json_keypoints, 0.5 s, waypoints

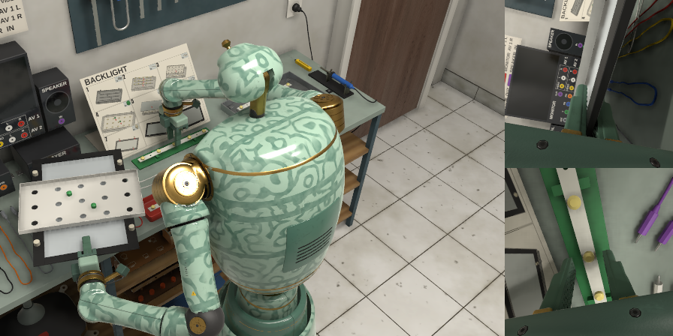R 612 -73 43, 0 0 -100, -100 -1 0, 34. L 308 408 111, 93 -38 0, 1 1 -100, 7. Base. Camera -702 751 1314, 55 -50 -67, -63 -77 6
{"right": {"points": [611.5, -73.6, 163.3, 638.8, -73.3, 43.4, 585.0, -73.6, 43.2]}, "left": {"points": [196.9, 453.6, 111.2, 308.0, 408.2, 98.1, 307.9, 408.0, 124.8]}, "base": [0.0, 0.0, 0.000]}

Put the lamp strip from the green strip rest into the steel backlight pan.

{"right": {"points": [610.6, -73.5, 144.9, 638.7, -73.0, 25.2, 584.8, -73.3, 24.6]}, "left": {"points": [196.8, 453.2, 110.1, 308.1, 407.7, 103.2, 307.6, 407.8, 123.2]}, "base": [0.0, 0.1, 0.000]}
